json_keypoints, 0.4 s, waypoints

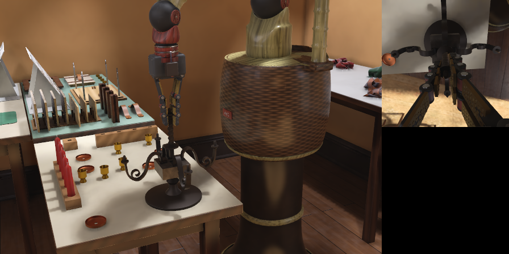R 504 197 1008, 0 0 -100, -100 9 0, 13. Base. Camera 958 1289 1378, -41 -86 -32, -90 44 -3
{"arm": {"points": [504.2, 197.4, 1127.9, 520.4, 195.5, 1007.9, 487.5, 198.4, 1008.0]}, "base": [0.0, 0.0, 0.000]}

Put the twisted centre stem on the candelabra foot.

{"arm": {"points": [504.2, 198.1, 1112.9, 513.8, 196.7, 992.9, 493.9, 198.4, 992.9]}, "base": [-0.1, 0.0, 0.000]}
